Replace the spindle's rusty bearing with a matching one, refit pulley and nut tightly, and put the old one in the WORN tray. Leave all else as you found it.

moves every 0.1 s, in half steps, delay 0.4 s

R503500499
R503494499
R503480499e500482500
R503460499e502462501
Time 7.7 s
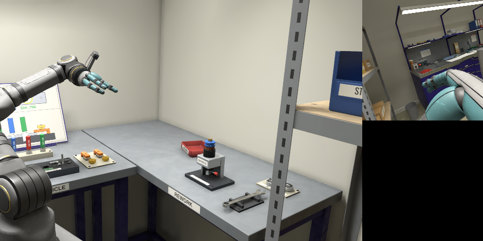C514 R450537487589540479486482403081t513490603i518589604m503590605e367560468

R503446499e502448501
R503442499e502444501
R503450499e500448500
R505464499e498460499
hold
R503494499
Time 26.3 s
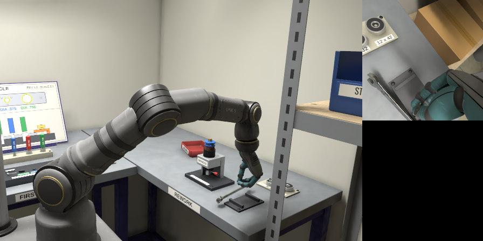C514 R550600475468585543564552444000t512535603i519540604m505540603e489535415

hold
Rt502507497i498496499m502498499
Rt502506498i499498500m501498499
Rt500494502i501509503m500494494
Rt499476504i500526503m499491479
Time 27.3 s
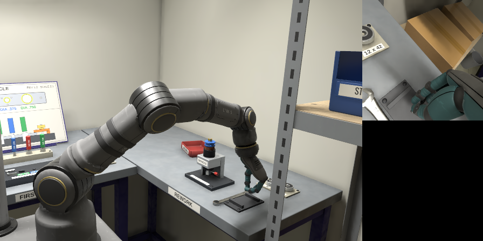C514 R555604473480591537567540437000t514532604i521552608m504533596e489535418

hold
hold
hold
R480490498492504491500t500509500i500495501e482482499
R457480498485510481500t500513497i500490498
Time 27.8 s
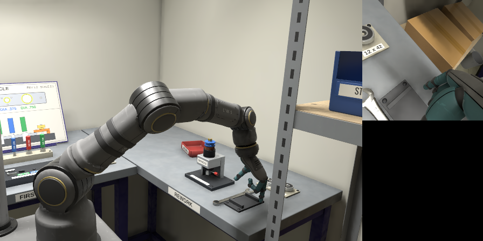C514 R555604473480591537567540437058t513491604i513588604m505535564e489535418

R438478496481514473500t500515490i500489495
R434482497479514473500t500513487i500488488
R435498495479514473500t500510490i500489489
R435510495479514473500t500511495i500490492
R435522495479514473500t501510498i501490497
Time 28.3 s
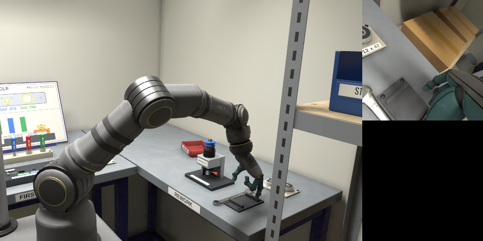C514 R551602473487594533567533433046t513500602i513580604m505536562e486532418

R437528496479514473500t501505499i501494499
R457522498485510481500i500495500
R478512498i500495500
hold
Rt500502500
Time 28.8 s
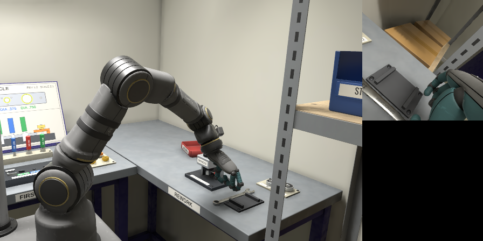C514 R537603472510598518564508423020t514517591i514563592m505536562e474522423

Rt500504500i500499500
Rt499500500i500499500
R502508501t500501500
R502524501t500501499i500498499
R502538501t501505499i501495498m500500498e525516501
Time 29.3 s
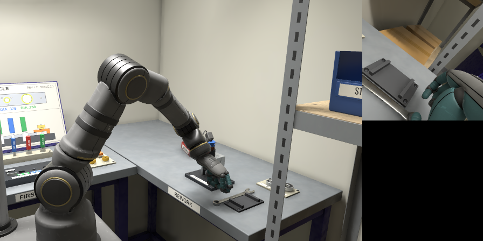C514 R533605471517598513561500421016t514519590i514557592m505536562e472521426

R502546501500498500500t500501500i500499500m499500500e529518502
R502540501t500501501i499502501
R502530501i499503501m500500501
R502520501
R501514498
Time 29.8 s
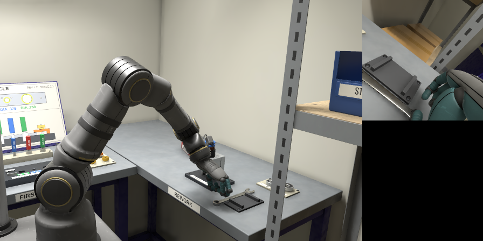C514 R534610471516598513561500421011t514522590i515554590m505537561e474523427

R501514498
R501514498
hold
R502506501
hold
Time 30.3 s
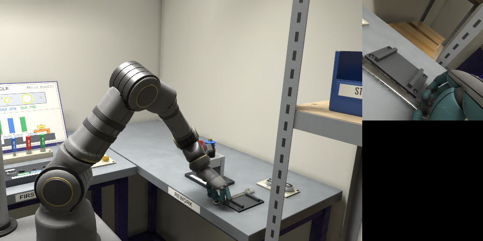C514 R534615471516598513562500421012t514522591i514557592m505536562e477525427

hold
hold
Rt501505500i501495500
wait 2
Ri500496501
Rt500497500i500499500
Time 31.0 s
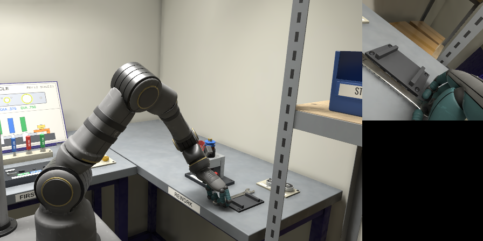C514 R534617471517598513562500421011t514523590i514557591m505536562e478526428

Rt500504498i501494497m500500499
Rt501512494i502488493m500500497
Rt502517491i503484490
R500500500i503486491m500500497
R500496500t502517492i503485492m500500497
R496496499
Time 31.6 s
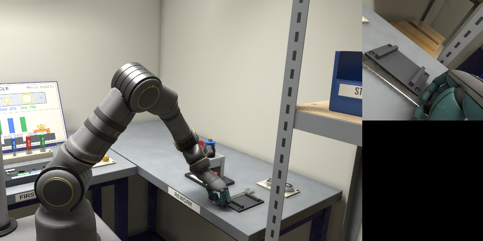C514 R534617471517598513562500421004t515527589i515550590m505536562e478526428

R490496499m500500497
R483498501t502517490i503484490
R480500503
R479500502m500500498
R479500502
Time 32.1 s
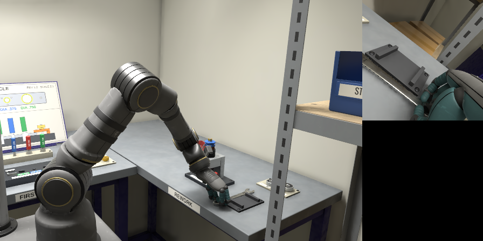C514 R534616471516598513562500421002t515528590i516549591m505537557e478526428

R479500502
R479500502m500501499
R479500500
R479500500
R483500501
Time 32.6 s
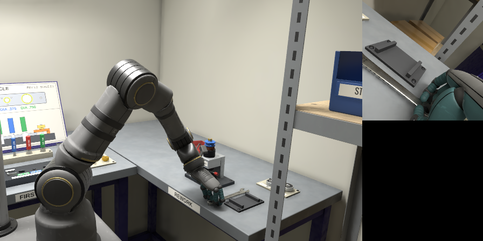C514 R529616471516598513562500421002t515528590i516549591m505537554e476524428

R489502501
R496504501t501509495i502491495
Rt500499500i500499500
Ri500501500
Rt500498500i499502500
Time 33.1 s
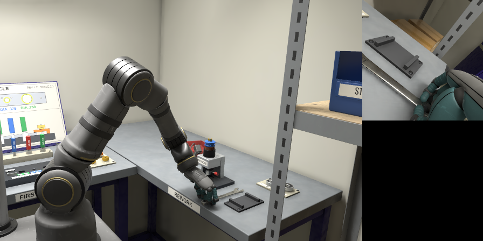C514 R525616472516598513562500421002t515528590i516549591m505537553e474523428

Rt500498500i499502500
Rt500497500i499502500
Rt499494501i499506500m500499503
Rt499494501i499507500m500500505
Ri498507500m500500505
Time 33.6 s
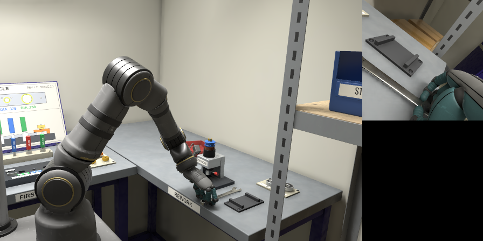C514 R524617472516598513562500421005t515526590i516551591m505537553e474523428

Rt499497501m500500505
R502496501t499499501i499501501m500500505
R502486501t499502500i500497500m500500503
R509476505503500497500t500507498i501492498m500500499
R521468515507500492500t501512496i502489495m500500497
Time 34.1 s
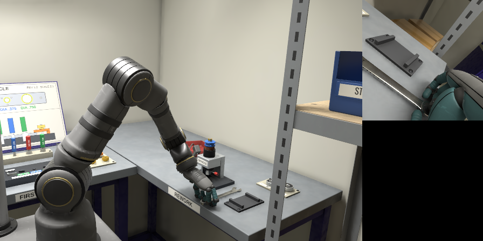C514 R524617472516598513562500421014t515521590i514558591m505537558e474523428

R534466525511500484500t500499500i500501500m500500501e499498498
R545466532514500481500m500500502
R548468535516500480500t500494502i499506503
R549468538516500480500m500500501
R541474531513500483500
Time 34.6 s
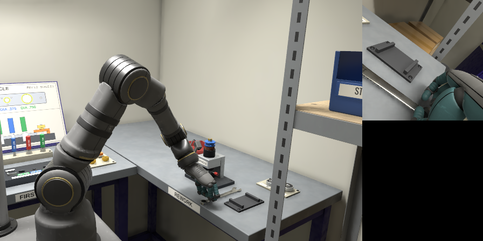C514 R526613473519597515562500421003t515528588i515551589m505537560e472522428

R526484518
R510494507504500495500
hold
hold
hold
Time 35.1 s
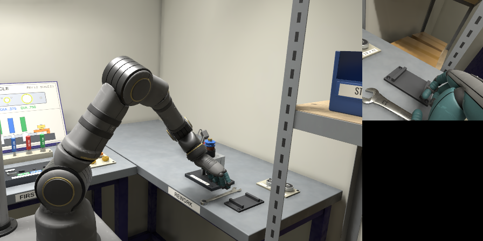C514 R536606481532592525562500421012t514522590i514557592m505537562e473523429

R502514499502496501500
R502530499502494501500
R502542499500492500500
R500542500500492500500
R500534500
R501524498
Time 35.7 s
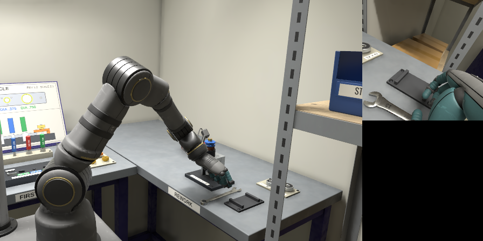C514 R537606481533591526562500422012t515522590i514557592m505537562e474523429

R500516500500498500500
R500514500
R500514500
R502514499
hold
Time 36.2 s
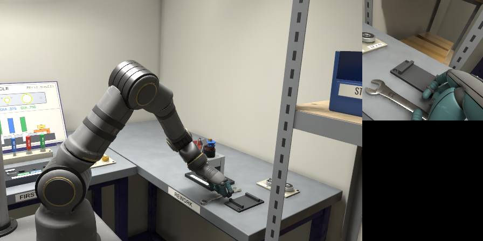C514 R537614481532591528566500425012t515522590i514557592m505537562e477525430

hold
R504506495502500501500
hold
Ri499503501
hold
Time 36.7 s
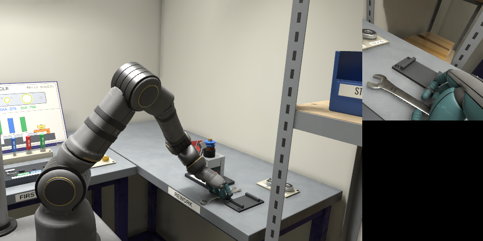C514 R537616482532591528566499425011t515522590i515555591m505537562e478526431

Rt500505500i500496501
hold
Ri500495500
R502504499t500498500i501495500
Ri501495500
Rt500501499i501497498
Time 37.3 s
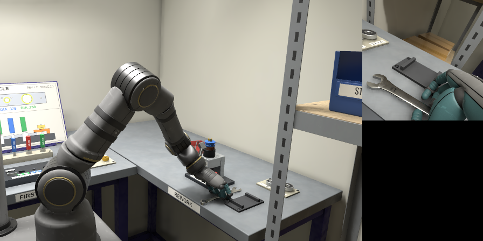C514 R537616482533590527566499425010t515523590i515554591m505537562e478526431

Rt500510496i501492495m500500498
Rt501517492i502487491m500500497
R502500499t502518491i503486490
R502496499t502519490i503484489m500500497
R502492499t502520490i503483489e502500494
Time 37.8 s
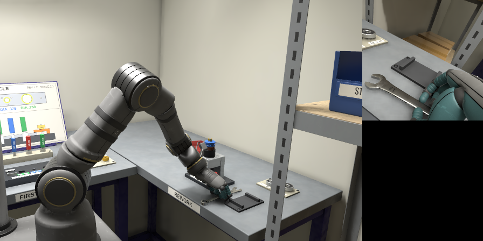C514 R537617481532590528566500425005t515525590i516547591m505537562e478526431

R500490500t502518491i503484490m500500497
R500486500t502513493i502488493
R500482500t502509495i501493496m500500497
R502478501
R502476499m500500498
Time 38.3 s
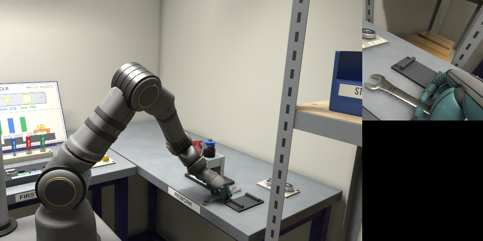C514 R537616481532591528566500425003t514527590i516548591m506537558e478526430

R501476498i501494497m500500498
R500474500
R500474500
R500476500
R500480500t502512493i501493496m500501499
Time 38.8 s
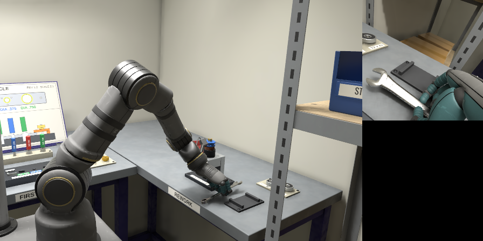C514 R537613481532591528566500425002t515527591i516546590m506537554e476525429

Rt502514492i502491496
Rt502515490i502489494m500501500
R502498499t503517489i503488493
Rt503519487i503486492
Rt503520486
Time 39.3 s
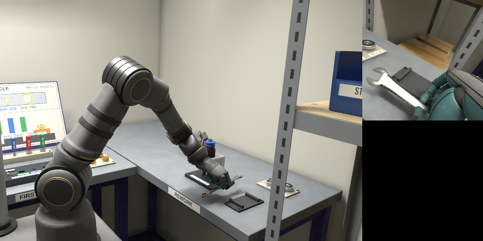C514 R537608481532591528566500425002t515527591i516546590m506537553e473522428

hold
hold
R528488483500500515500
R556476467500500529500
R577476452501500540500e537520461
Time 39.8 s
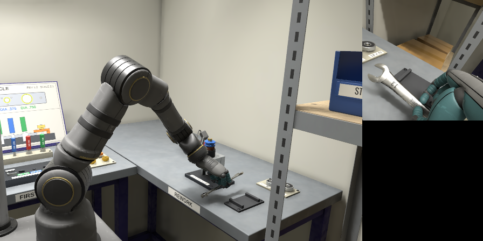C514 R537607481532591528566500425002t515527592i516545590m506538553e473522428

R579488451503500540500t502521483i502489494
R562512460501500532500
R541530475502500521500t502520485i503487494
R520534487t502517490i503485493
R510524495i503485491
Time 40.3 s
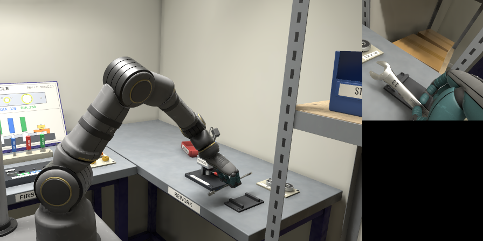C514 R544604477520594528565508425001t516527592i516544589m506538553e475523425

R502516499i504482487
R500512500t501512495i505480483
R500512500t499507500i504484486
R500512500t499506501i504485487m500499501
R501512498t499503502i503487489m500499502
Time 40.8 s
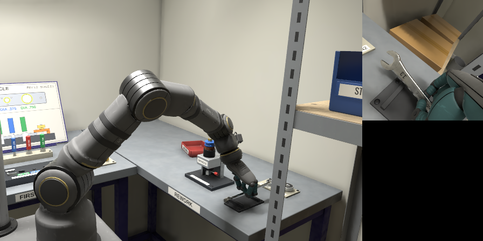C514 R552609472505596529563519425000t517538585i516544593m506538553e484529422

R500512500t499501501i502491493m500499501
Rt500501500i501496497m500500501
Rt500500499i500499500m500501500
R500502500t500499500i500501500
Rt500498501
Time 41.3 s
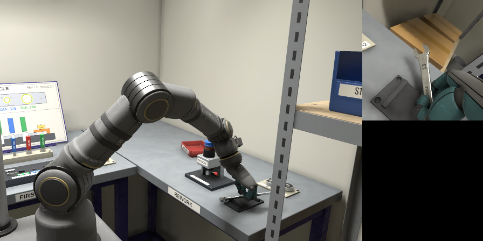C514 R552612472505596529563519425000t517542584i516542593m506538553e484530422

Rt500497500i500501499
Rt499493503i499506499m500499501
Rt498487505i499512497m500498505
Rt497486506i499511497m500496506
Ri499508497m500499507
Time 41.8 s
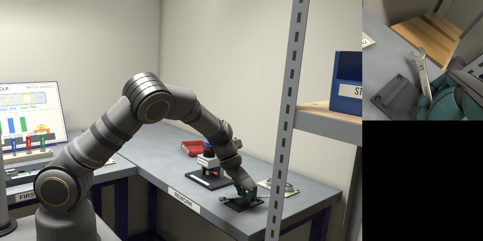C514 R552613472505596529563519425000t518540584i516544595m506539552e485531422

Rt498494502i499505497m499500505
Rt499491502i499508497
R502498501t499494501i499504500m500500502
Rt500497500i500501502
Ri500498502
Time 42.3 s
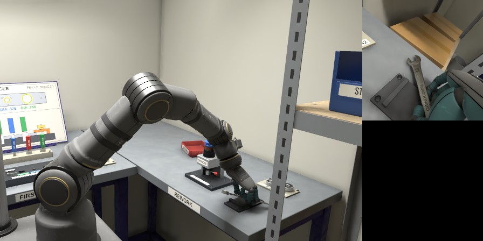C514 R552613472505596529563519425008t515526589i514556591m506536559e485530422

R500498500i500498501
hold
hold
R501496498
R501484498
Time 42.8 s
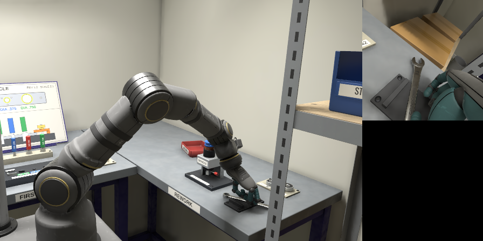C514 R552613472505596529563519425017t514519590i514561591m505536562e485531422

R500470500
R500462500
R500458500
R501458498e490492493
R500460500
R500472500
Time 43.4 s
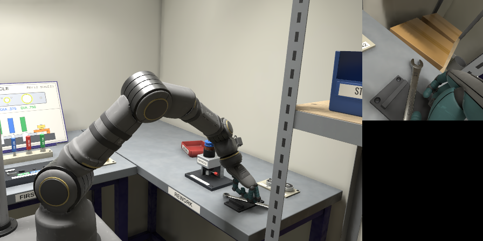C514 R552610472505596529563519425016t514519590i514560591m505536562e484530422

hold
hold
hold
hold
R502500501498484499500t500504500i501495500
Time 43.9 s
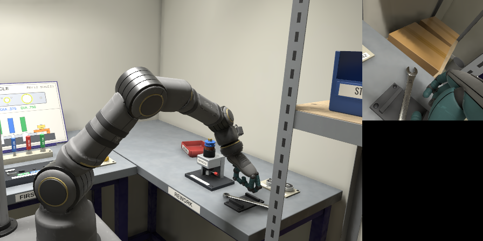C514 R552602472505596529563519425016t514519590i514560591m505536562e481528421

R502500501495468496500
R503498503493456494500
R501498502493452494500t500499500i500499500
R501498502495452494500t500502499i500496499m500500499
R501500502495452494500t500499500i500499500m499500500e490494476
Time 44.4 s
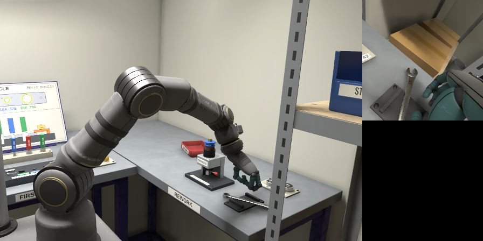C514 R552602472504596528567519428014t514521590i514558591m505536562e481527421

R501500502495452494500t500501500i500498500
R503500503495452494500i500501501m500500501
R501500502493452494500t500501500
R501500502493454494500
R501500504493454494500
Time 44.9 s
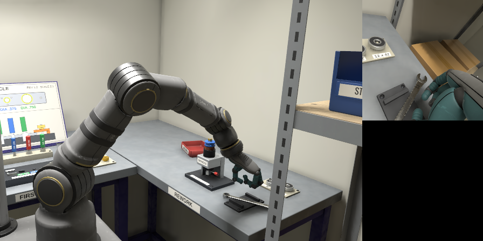C514 R552602472499597525588513454009t514523590i515554591m505536562e478525417

R503498503496454493500
R501500502495452494500e506508466
R501500502495452494500
R501502504495452494500
R501502504495452494500
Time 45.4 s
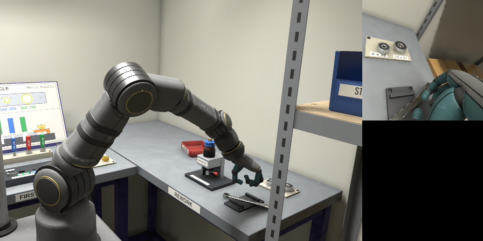C514 R552602473496598519599507487009t514524590i515554592m505536563e477525413

R501504504495452494500
R501504502495452494500
R501504502494452492500e523536457
R501504502494454492500
R501506502495454494500
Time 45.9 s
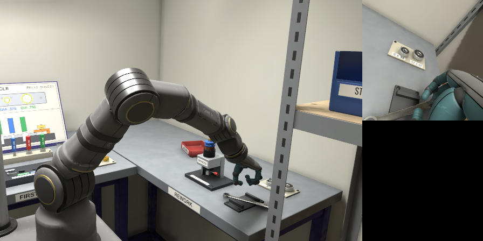C514 R552602473494599513597503522009t514524590i515554592m505536563e479527406

R501508504495452494500
R501510502495452494500
R501510504493452494500
R501510502493452494500
R501510504493452494500
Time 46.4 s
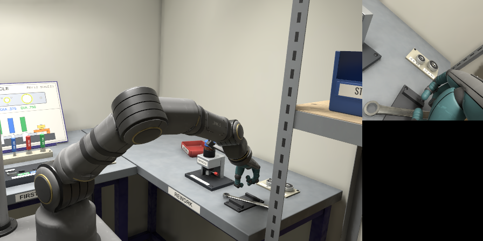C514 R552603474495600508584500554009t514524590i515554592m505536563e484534398

R499512504495452494500
R499510504495454494500
R499508502497468497500
hold
hold
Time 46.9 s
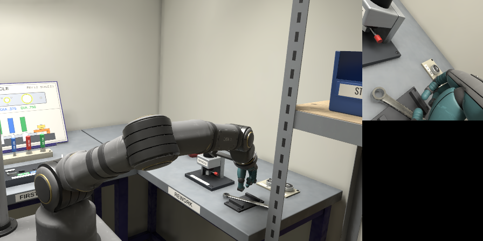C514 R552605474498600502560500580009t514524590i515554592m505536563e490545392

hold
hold
R502508501e504510499
R502518501
R502526501
R501528502
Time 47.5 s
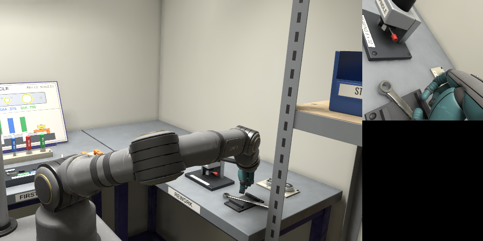C514 R552607475500600500545500589009t514524590i515554592m505536563e493552391

R501526502
R502520501
R500516500
R500514500
R500514500
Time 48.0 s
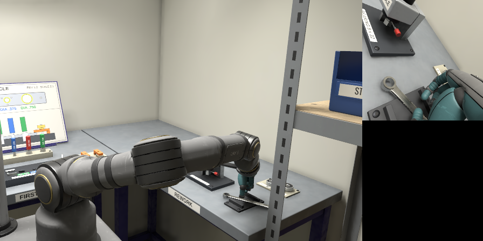C514 R553611475500600500545500589009t514524590i515554592m505536563e494554391

R500514500
hold
R500512500498500499500i500501500
hold
hold
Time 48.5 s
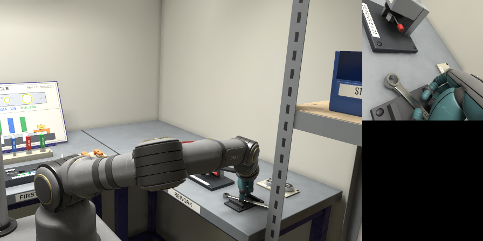C514 R553614475500600501545499589009t514524590i515554591m505536563e494555391

hold
R502500501t500498500i499503501
R500490500i499504502
R497480503497502503500i499504502
R492474506498506501500
R480480511500514500500i500499500
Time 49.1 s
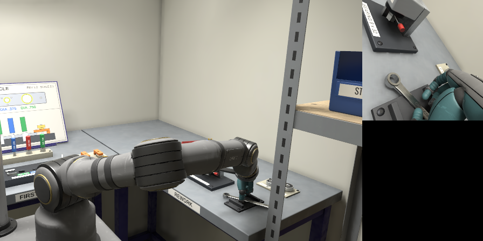C514 R553614475501600501545498589009t514524590i515554590m505536563e494555390

R468492518500520500500i500499499
R458502521500526500500e476448516
R456506520500526500500e477446522
R468512516500518500500e482460520
R481516509499510502500e492478514
